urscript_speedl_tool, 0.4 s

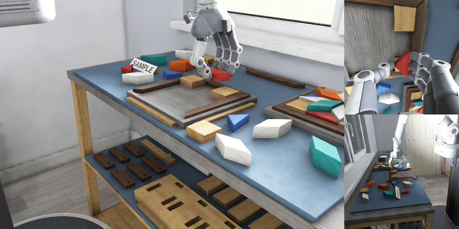R 123 268 887, 15 98 11, 79 -18 58, 36, tips 0 -31 176, 30 28 178, 0 28 178, -30 29 178. Base. Camera 375, 0 42 91, 100 0 0

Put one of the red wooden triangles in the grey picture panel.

speedl(in_tool([0.093, 0.036, 0.024, -0.02, 0.00, -0.02]), a=5)
rq_move(220)
set_thumb([0.000, 0.000, 0.000])
set_index([0.000, 0.000, 0.000])
set_middle([0.000, 0.000, 0.000])
set_ring([0.000, 0.000, 0.000])
set_base([0.000, 0.000, 0.000])
